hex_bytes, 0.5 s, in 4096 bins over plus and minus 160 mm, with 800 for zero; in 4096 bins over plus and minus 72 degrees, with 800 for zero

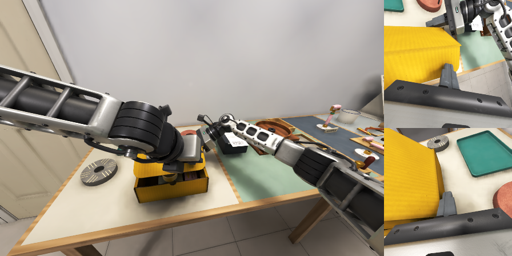R -21 364 435, -80 59 -11, -14 0 99, 0. L -1 256 264, 36 79 50, 93 -26 -25, 0. Base. Camera 431, 0 50 87, 100 0 0

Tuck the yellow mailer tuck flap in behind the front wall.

800800800800800800F69798786924800800800FFF800800800
